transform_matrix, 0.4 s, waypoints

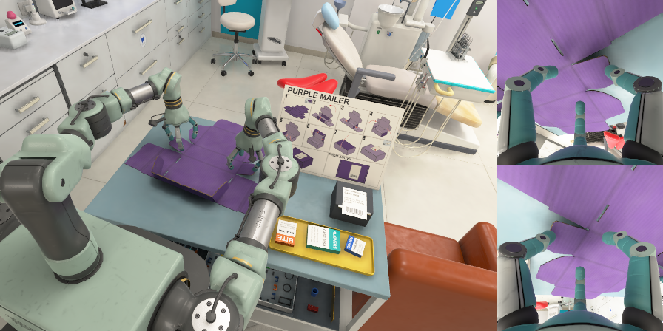R 655 -32 50, 1 15 -99, 4 99 15, 78, tips 0 -50 147, 40 23 147, -40 23 146. L 662 220 50, 0 -15 -99, 3 99 -15, 79, tips 0 50 147, 40 -23 147, -40 -23 147. Base. Camera -110 -294 809, 69 21 -69, 37 -92 9
right matrix: -0.999 0.035 0.012 0.655 0.037 0.989 0.146 -0.032 -0.006 0.147 -0.989 0.050; gripper: 0.078; thumb: 0.000 -0.050 0.147; index: 0.040 0.023 0.147; middle: -0.040 0.023 0.146
left matrix: -1.000 0.028 0.002 0.662 0.028 0.988 -0.149 0.220 -0.006 -0.149 -0.989 0.050; gripper: 0.079; thumb: 0.000 0.050 0.147; index: 0.040 -0.023 0.147; middle: -0.040 -0.023 0.147
base: 0.000 0.000 0.000

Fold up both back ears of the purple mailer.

right matrix: -0.999 0.034 0.005 0.655 0.034 0.988 0.153 -0.019 0.000 0.154 -0.988 0.067; gripper: 0.061; thumb: 0.000 -0.035 0.145; index: 0.039 0.023 0.147
left matrix: -0.999 0.032 -0.004 0.661 0.032 0.987 -0.160 0.206 -0.001 -0.160 -0.987 0.067; gripper: 0.061; thumb: 0.000 0.035 0.145
